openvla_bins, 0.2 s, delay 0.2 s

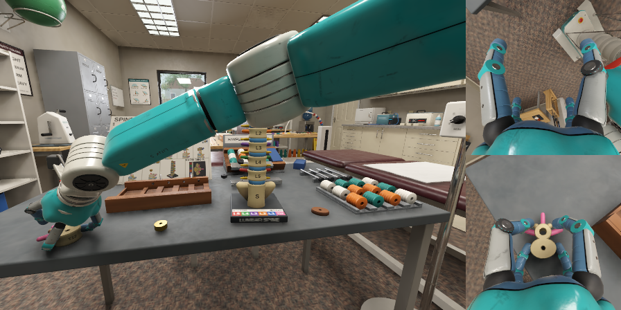R -357 144 367, -66 61 44, 74 43 52, 52, tips 0 -28 123, 27 0 123, 0 37 123, -38 0 123. L -358 -68 31, 0 98 19, 89 -9 44, 126, tips 0 73 123, 73 0 123, 0 -73 123, -73 0 123. Base. Head -27 11. Camera 247, 0 -98 -19

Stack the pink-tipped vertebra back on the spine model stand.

128 126 128 128 128 128 52 128 130 128 126 128 128 128 125 128 131 128 128 128 128 128 128 128 128 255 128 128 128 128 128 128 128 128 128 128 128 128 128 128 128 128 128
